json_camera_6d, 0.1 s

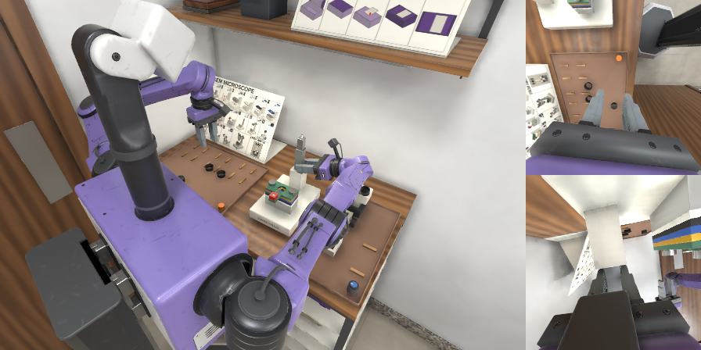R 141 -35 1072, -78 -8 62, -55 54 -64, 28. L -179 -115 967, 0 77 64, -72 45 -53, 34. Base. Camera 812, 0 -77 -64
{"right": {"position": [0.141, -0.035, 1.072], "rotation": [0.281, 0.840, 0.464, -0.554, 0.537, -0.636], "gripper": 0.028}, "left": {"position": [-0.179, -0.115, 0.967], "rotation": [0.694, 0.462, -0.552, -0.720, 0.447, -0.531], "gripper": 0.034}, "base": [0.000, 0.000, 0.000]}

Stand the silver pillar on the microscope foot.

{"right": {"position": [0.139, -0.034, 1.070], "rotation": [0.278, 0.843, 0.461, -0.553, 0.533, -0.641], "gripper": 0.000}, "left": {"position": [-0.180, -0.115, 0.966], "rotation": [0.694, 0.462, -0.552, -0.720, 0.448, -0.530], "gripper": 0.034}, "base": [0.000, 0.000, 0.000]}
